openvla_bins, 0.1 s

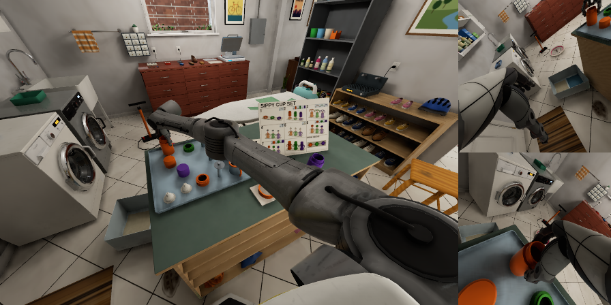R -349 -61 840, 0 77 64, -76 -42 50, 60, tips 13 14 134, 26 91 136, 7 90 135, -11 43 70. L -634 245 216, 0 77 64, 46 57 -68, 104, tips 9 10 133, 25 -112 135, 6 -113 135, -11 -113 131. Base. Head -27 40. Camera 580, 0 -76 -65

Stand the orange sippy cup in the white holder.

128 128 128 128 128 128 147 128 127 128 128 127 128 128 129 128 128 128 128 128 128 128 128 128 128 255 128 128 128 128 128 128 128 128 128 128 128 128 128 128 128 128 128
